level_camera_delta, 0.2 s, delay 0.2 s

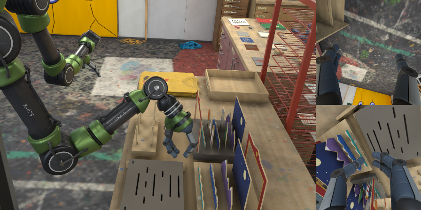R 100 654 867, 13 99 -6, -92 14 38, 17, tips 0 -18 146, 12 17 147, -12 17 147. L -375 748 1666, 7 97 24, -97 11 -20, 126, tips 0 75 145, 12 -74 147, -12 -74 147. Camera 845, 2 48 88, 100 -4 0

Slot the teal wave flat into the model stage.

R500508500500500500501t500500500i500500500m500500500 L500507500500500500500
